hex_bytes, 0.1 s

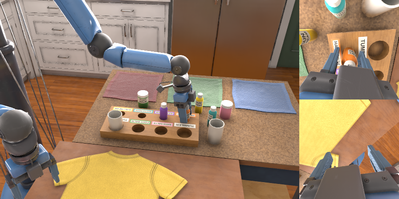R -316 633 493, 0 100 0, -74 0 -67, 94. L 141 687 882, 16 98 -7, -40 0 -92, 50. Base. Camera 1541, 0 57 82, 100 1 0

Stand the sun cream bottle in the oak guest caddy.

80080080080080080000080F8017AD800800800781800800800
